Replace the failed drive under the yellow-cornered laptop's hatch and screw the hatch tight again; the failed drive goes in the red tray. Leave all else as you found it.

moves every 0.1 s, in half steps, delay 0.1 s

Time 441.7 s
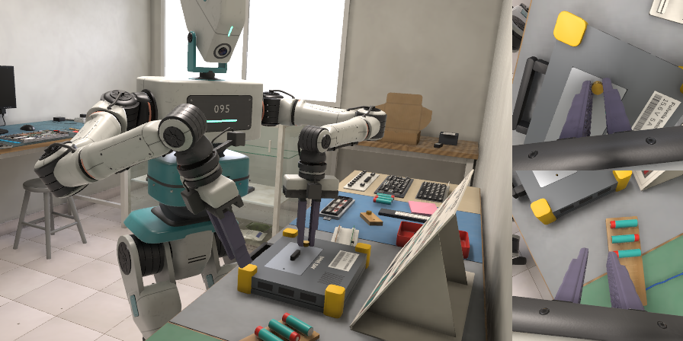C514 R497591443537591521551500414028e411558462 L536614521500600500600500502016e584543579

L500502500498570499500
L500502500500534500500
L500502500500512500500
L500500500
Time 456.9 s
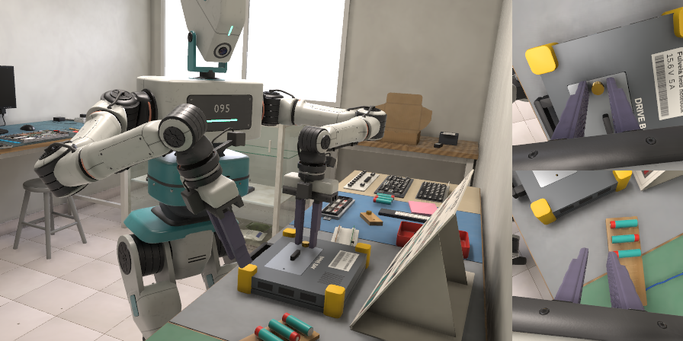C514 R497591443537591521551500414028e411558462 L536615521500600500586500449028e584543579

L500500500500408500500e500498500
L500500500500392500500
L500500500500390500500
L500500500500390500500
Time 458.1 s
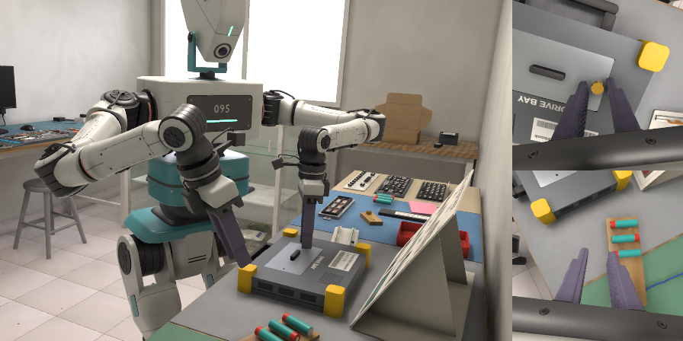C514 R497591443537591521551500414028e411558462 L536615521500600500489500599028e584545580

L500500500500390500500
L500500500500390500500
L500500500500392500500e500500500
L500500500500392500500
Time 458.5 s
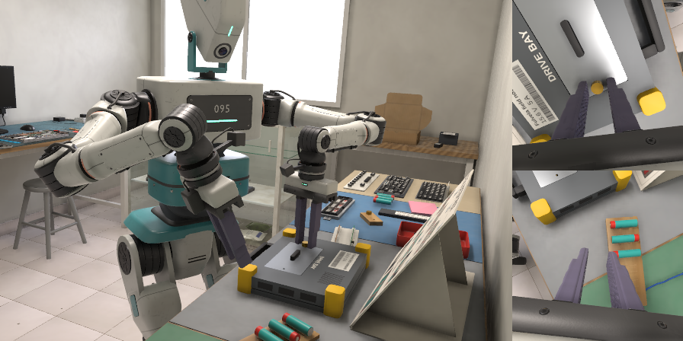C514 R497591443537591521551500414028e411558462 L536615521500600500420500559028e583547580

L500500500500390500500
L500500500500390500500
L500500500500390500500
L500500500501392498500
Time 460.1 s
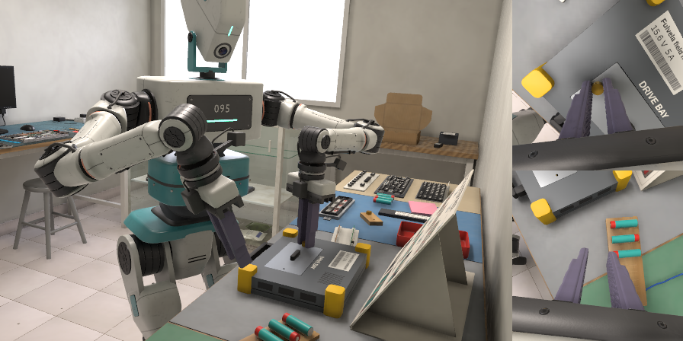C514 R497591443537591521551500414028e411558462 L536615521500600500559500419017e583553580

hold
hold
L498500499500548500500
L498500499500594500500e503486499
L497500501500608500500
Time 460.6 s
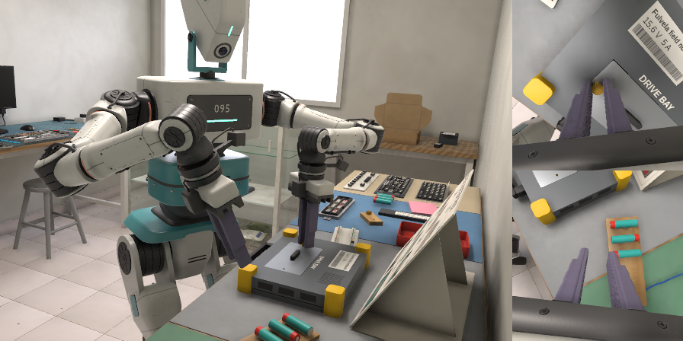C514 R497591443537591521551500414028e411558462 L536615521500600500538500407017e583553580

L499500502500608500500
L499500502500610500500
L499500502500610500500
L499500502500610500500
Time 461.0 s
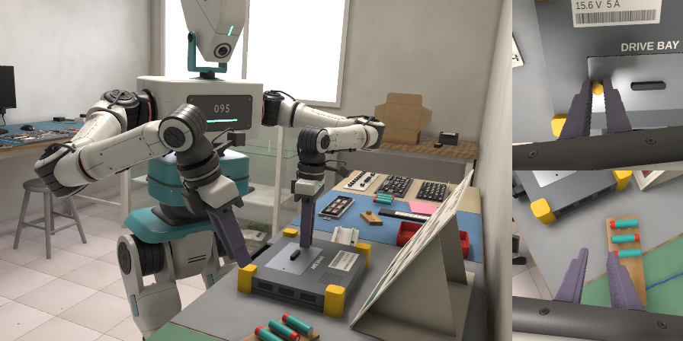C514 R497591443537591521551500414028e411558462 L536615521500600500457500410017e583550580

L499500502502610501500
L499500502502608501500
L499500502500608500500
L499500502500610500500e501486498
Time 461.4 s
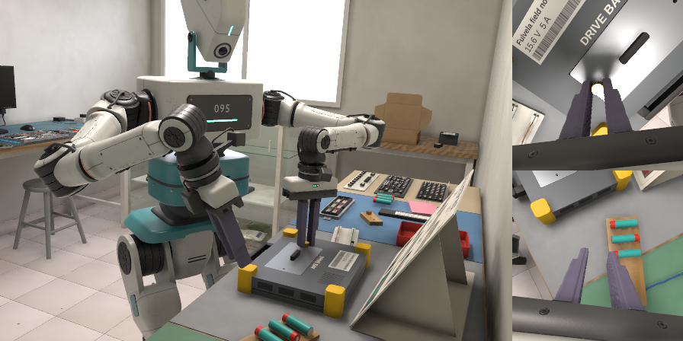C514 R497591443537591521551500414028e411558462 L536615521500600500405500470017e583549580

L501500503500610500500
L501500503500608500500
L501500503501610498500
L501500503501610498500
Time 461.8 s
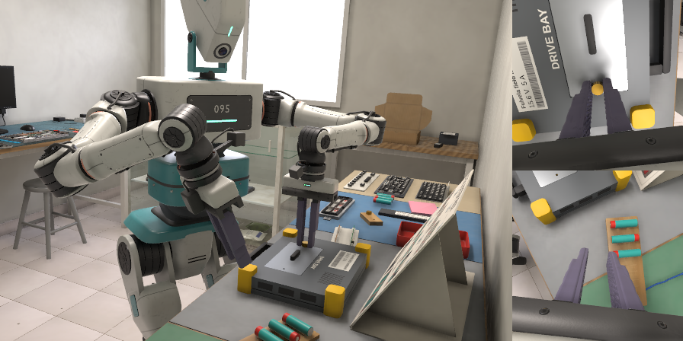C514 R497591443537591521551500414028e411558462 L536615521500600499414500550017e584547580

L501500503501608498500
L501500503501608498500
L502500501501610498500
L502500501502610501500
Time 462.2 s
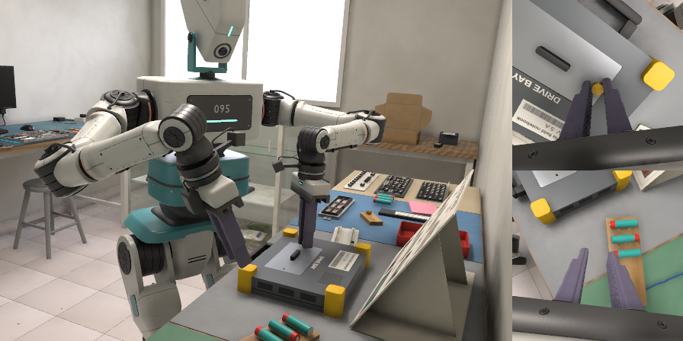C514 R497591443537591521551500414028e411558462 L536615521500600499479501598017e584546580

L502500501502608501500e499490497
L502500501501608498500
L502500501499610497500
L502500501500610500500
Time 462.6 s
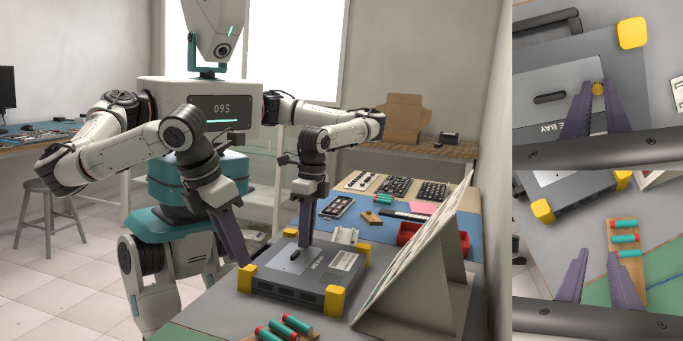C514 R497591443537591521551500414028e411558462 L536615521500600500558500581017e584544580

L502500501500610500500
L500500500500608500500
L500500500500608500500
L500500500500610500500e499490497
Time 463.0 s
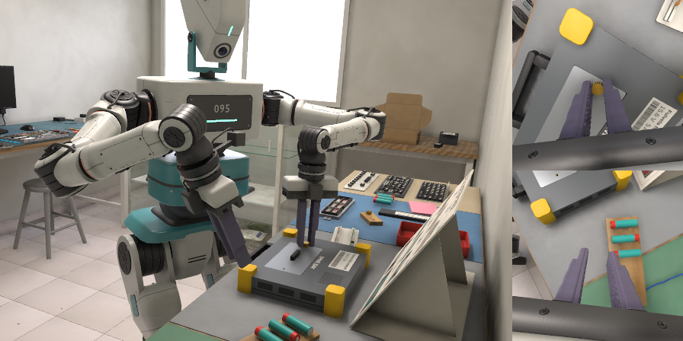C514 R497591443537591521551500414028e411558462 L536615521500600500599500512017e584544580

L500500500500604500511
L500500500500570500500
L500500500500534500500
L500500500500512500500
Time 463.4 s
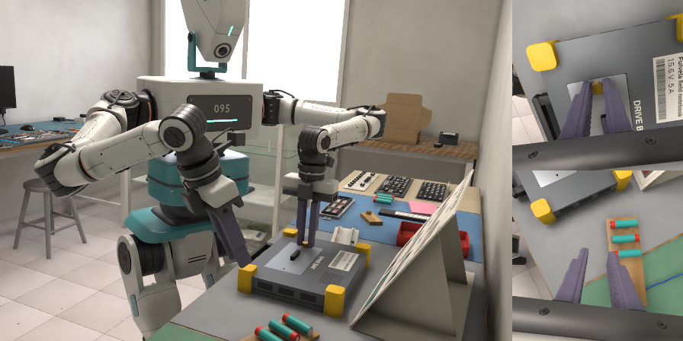C514 R497591443537591521551500414028e411558462 L536615521500600500587500451017e584542580

hold
hold
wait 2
L500500500500454500500
L500500500500408500500
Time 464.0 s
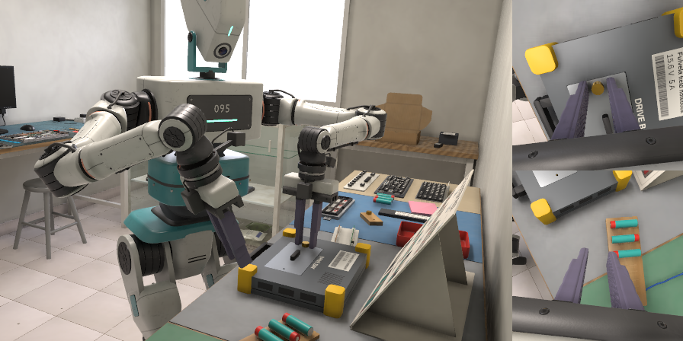C514 R497591443537591521551500414028e411558462 L536615521500600500588500453028e584542580

L500500500500392500500
L500500500500390500500
L500500500500390500500e500498500
L500500500500392500500
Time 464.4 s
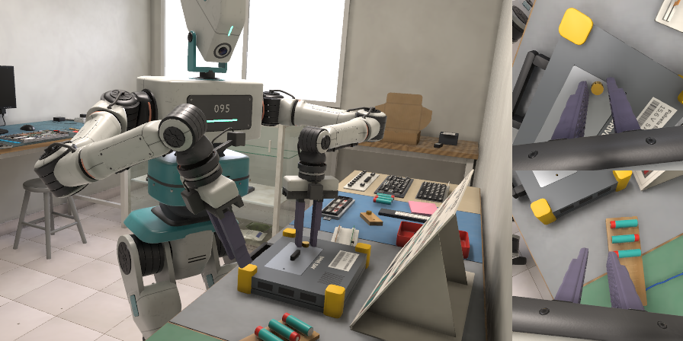C514 R497591443537591521551500414028e411558462 L536615521500600500595500532028e584544580

L498500499500392500500
L498500499500390500500
L500500500500390500500
L500500500500392500500
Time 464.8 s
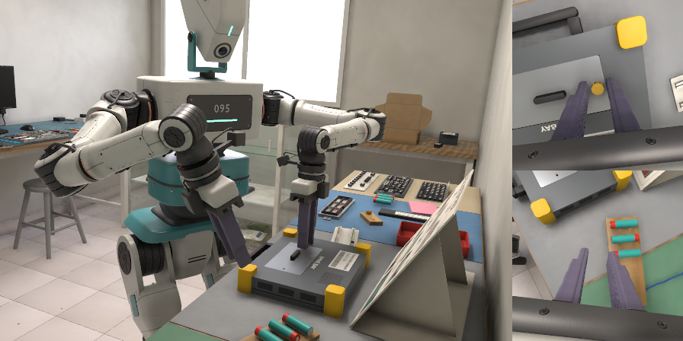C514 R497591443537591521551500414028e411558462 L536615521500600500540500592028e584544580

L500500500500392500500
L500500500500390500500
L500500500500390500500e502500504
L500500500500392500500
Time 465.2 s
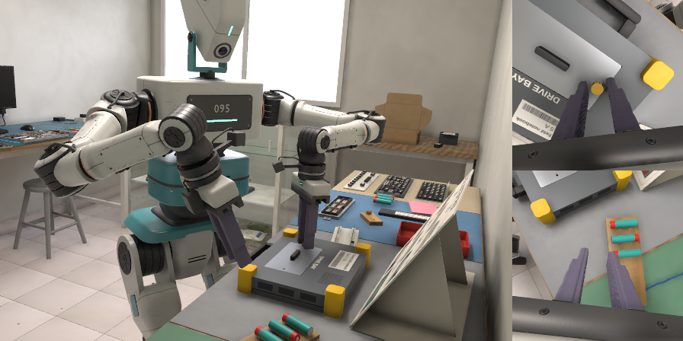C514 R497591443537591521551500414028e411558462 L536615521500600500460500591028e583546580

L500500500500392500500
L500500500500390500500
L500500500500390500500
L500500500498392499500
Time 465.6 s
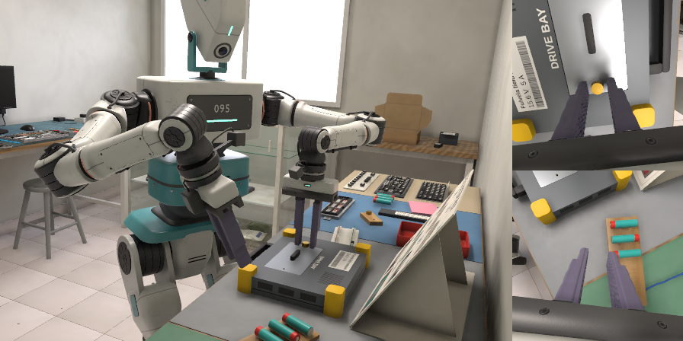C514 R497591443537591521551500414028e411558462 L536615521500600500405500532028e583547580

L500500500498392499500
L500500500500390500500e500502500
L500500500502390501500
L500500500500392500500
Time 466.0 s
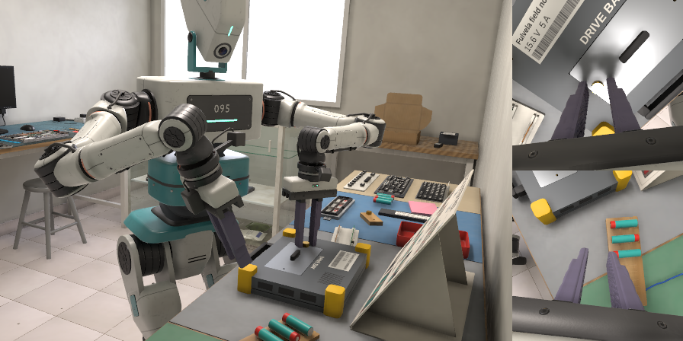C514 R497591443537591521551500414028e411558462 L536615521500600500413500452028e583548580

L500500500500392500500
L500500500500390500500
L500500500500390500500
L500500500500392500500
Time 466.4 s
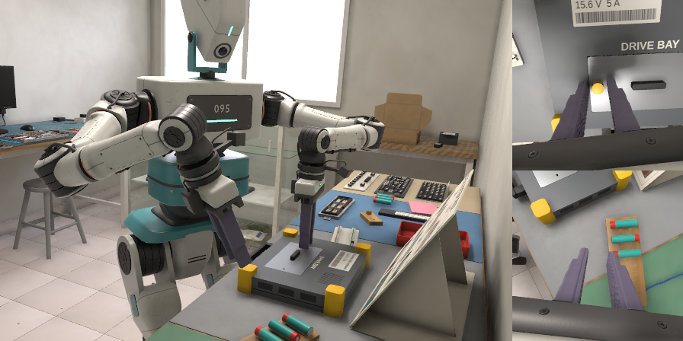C514 R497591443537591521551500414028e411558462 L536615521500600500477500403028e583550580

L500500500500392500500e500500500
L500500500500396500472
L500500500500430500500
L500500500502466501500
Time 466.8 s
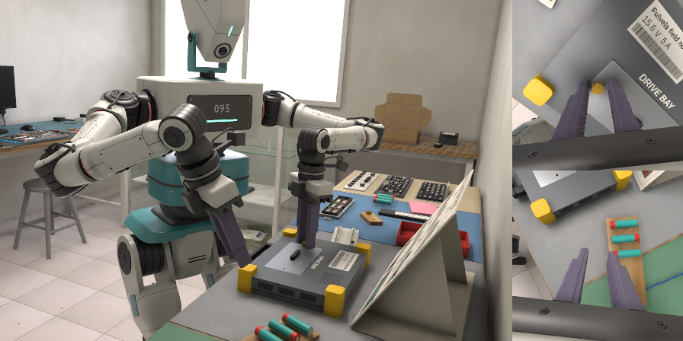C514 R497591443537591521551500414028e411558462 L536615521500600500551500414028e583551580

hold
L500500500500498500500
hold
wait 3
L500500500500544500500
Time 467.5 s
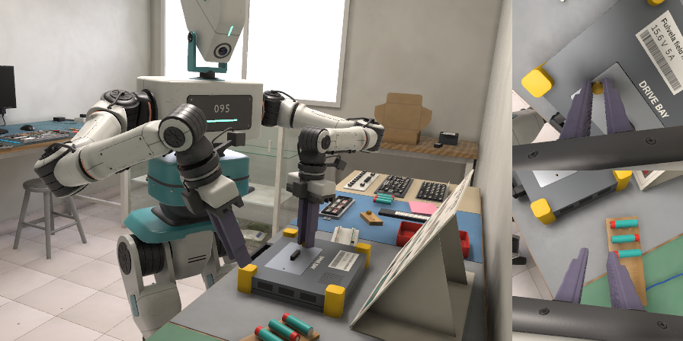C514 R497591443537591521551500414028e411558462 L536615521500600500558500419016e583552580

L500500500500588500500
L500500500500602500500
L499500502500602500500
L499500502500602500500
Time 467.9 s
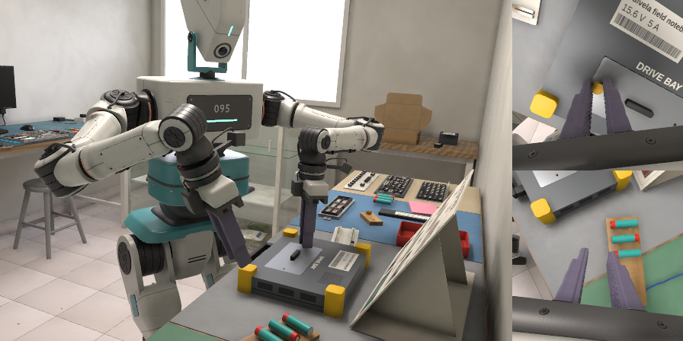C514 R497591443537591521551500414028e411558462 L536615521500600500510500401016e583551580

L499500502500604500500
L499500502500604500500
L499500502500604500500
L499500502500604500500
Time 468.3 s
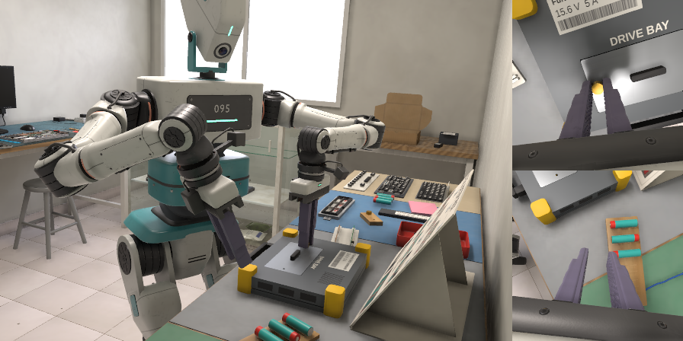C514 R497591443537591521551500414028e411558462 L536615521500600500437500422016e583550580

L499500502500604500500e503486502
L499500502500604500500
L499500502500604500500
L499500502500604500500
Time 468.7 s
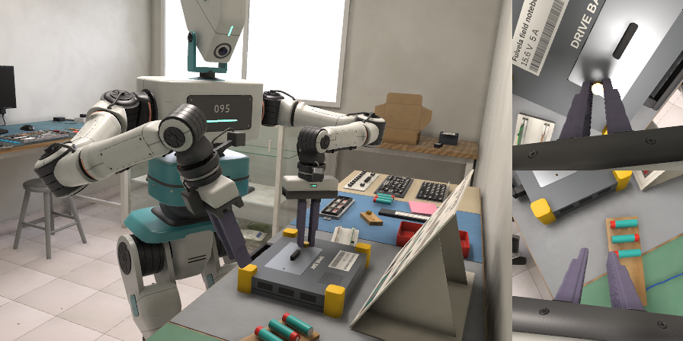C514 R497591443537591521551500414028e411558462 L536615521500600500401500490016e583548580

L500500500500604500500
L500500500500604500500
L500500500500604500500
L500500500500606500500
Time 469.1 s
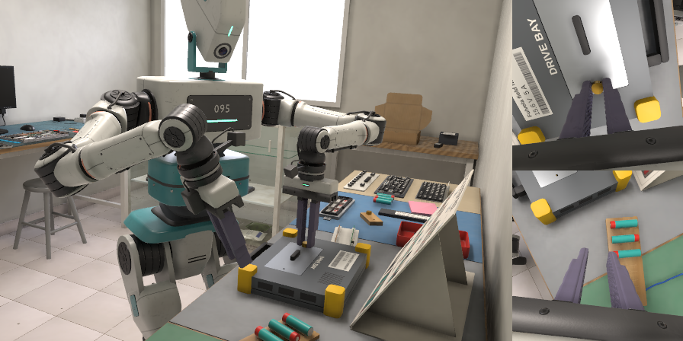C514 R497591443537591521551500414028e411558462 L536615521500600500422500562016e583547580

L500500500500606500500
L500500500500606500500
L499500502500606500500e499488497
L499500502501606498500
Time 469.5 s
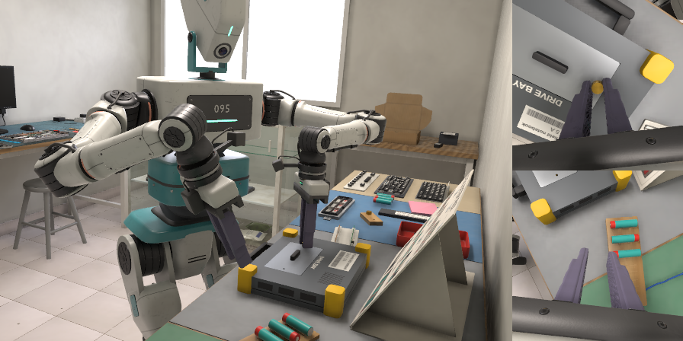C514 R497591443537591521551500414028e411558462 L536615521500600499489501599017e584546580

L499500502501600498500
L499500502502568501500
L500500500500534500500
L500500500500514500500
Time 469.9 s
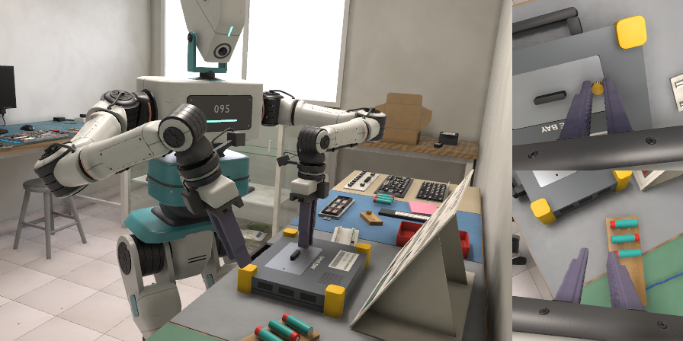C514 R497591443537591521551500414028e411558462 L536615521500600500553500585017e584544580

hold
hold
L500500500500500500512
hold
hold
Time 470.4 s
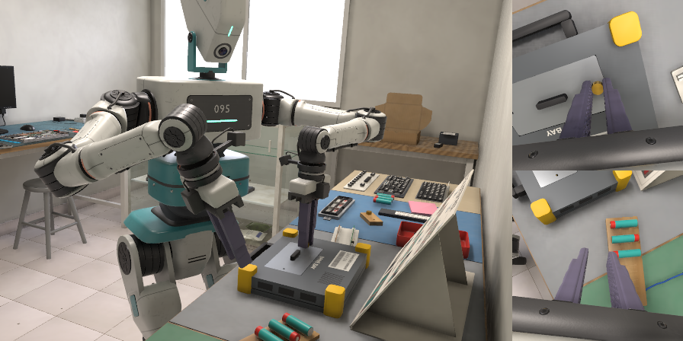C514 R497591443537591521551500414028e411558462 L536615521500600500558500581016e584544580

hold
hold
hold
L500496500
L502468501
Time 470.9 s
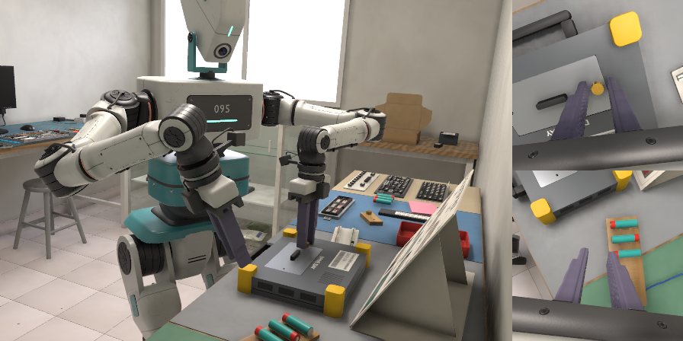C514 R497591443537591521551500414028e411558462 L536615521500600500558500581028e584544580

L507440508500492500500
L529442542500464500500
L554460579500434500500
L570478600500416500500
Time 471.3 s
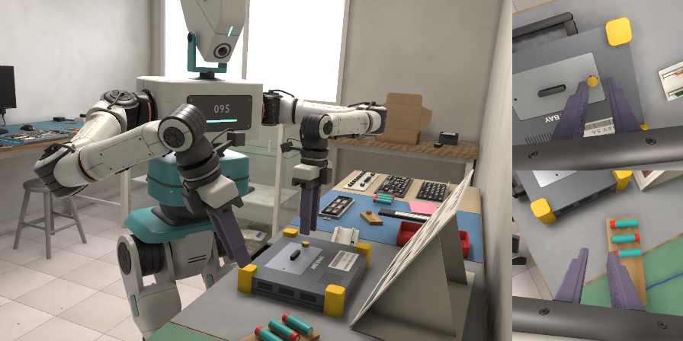C514 R497591443537591522551500414028e411558462 L539605525500600500548500588028e586540585

L573488606502410501500
L572494608502408501500e501492646
L572496608502408501500
L573498609502408501500
